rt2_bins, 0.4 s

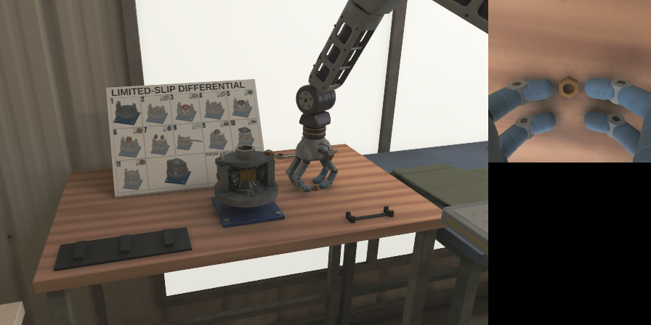R 743 282 -2, 0 0 -100, -14 99 0, 28, tips 19 -22 131, 18 22 131, -18 22 131, -18 -22 131. Base. Camera -239 705 496, 90 -21 -37, -24 -97 -2

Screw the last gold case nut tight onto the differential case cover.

0 128 128 128 128 128 128 221 128 133 128 128 124 128 128 124 128 128 132 128 128 128 128
